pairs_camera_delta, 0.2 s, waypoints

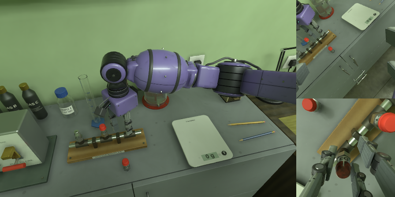R -84 102 638, 3 75 66, -64 -49 59, 33. L -25 165 198, 24 -2 97, 92 32 -22, 128. Camera 1456, -3 -75 -66

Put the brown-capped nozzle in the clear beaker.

R: position x=-1 y=+0 z=+0 rotation rx=+0.1 ry=+1.5 rz=+1.2 grip=-31 | L: position x=+0 y=+0 z=+0
